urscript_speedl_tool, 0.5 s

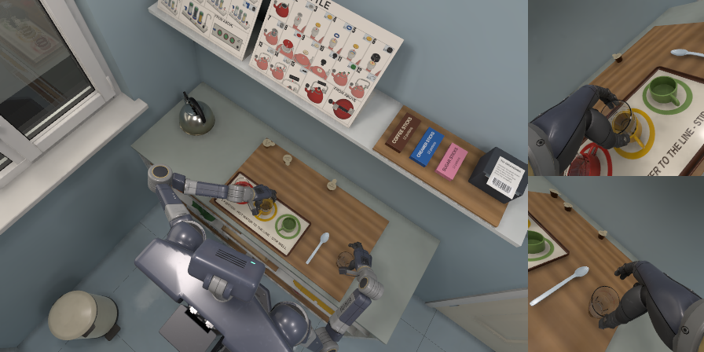R 440 1387 271, -13 98 14, 32 -9 94, 92, tips 16 -6 124, 24 100 125, 6 101 125, -10 40 66, -21 39 59. L 88 1432 527, 17 98 -10, -83 9 -55, 61, tips 15 -8 125, 24 -84 126, 7 -84 125, -10 -43 56, -22 -42 51. Base. Camera 2347, 5 91 42, 100 -5 0

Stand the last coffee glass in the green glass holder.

speedl(in_tool([-0.012, -0.009, 0.087, 0.02, 0.00, 0.00]), a=5) # right
rq_move(13) # right
set_thumb([0.000, 0.000, 0.000]) # right
set_index([0.000, 0.000, 0.000]) # right
set_middle([0.000, 0.000, 0.000]) # right
set_ring([0.000, 0.000, 0.000]) # right
set_little([0.000, 0.000, 0.000]) # right
speedl(in_tool([0.000, 0.000, 0.001, 0.00, 0.00, 0.00]), a=5) # left
rq_move(133) # left
set_thumb([0.000, 0.000, 0.000]) # left
set_index([0.000, 0.000, 0.000]) # left
set_middle([0.000, 0.000, 0.000]) # left
set_ring([0.000, 0.000, 0.000]) # left
set_little([0.000, 0.000, 0.000]) # left
set_base([0.000, 0.000, 0.000])
